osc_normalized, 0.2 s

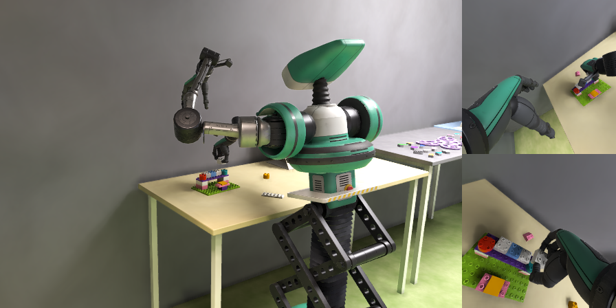R 626 61 858, -1 0 -100, 100 4 -1, 16, tips 18 25 107, 17 67 108, 6 45 63, -10 42 56, -22 42 51. L 489 263 1164, 0 0 -100, -100 0 0, 96, tips 15 12 123, 21 -106 124, 4 -106 125, -13 -107 122, -28 -104 102. Base. Camera -1095 1210 1428, 79 -56 -25, -57 -82 2

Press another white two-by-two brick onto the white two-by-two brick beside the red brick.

[-0.007, 0.278, 0.005, -0.001, 0.000, 0.062, 0.99, 0.000, 0.000, 0.000, 0.000, 0.000, 0.000, 0.000, 0.000, 0.000, 0.000, 0.000, 0.000, 0.000, 0.000, 0.000, 0.000, 0.000, 0.000, 0.000, 0.000, 0.000, -1.00, 0.000, 0.000, 0.000, 0.000, 0.000, 0.000, 0.000, 0.000, 0.000, 0.000, 0.000, 0.000, 0.000, 0.000, 0.000, 0.000, 0.000, 0.000]
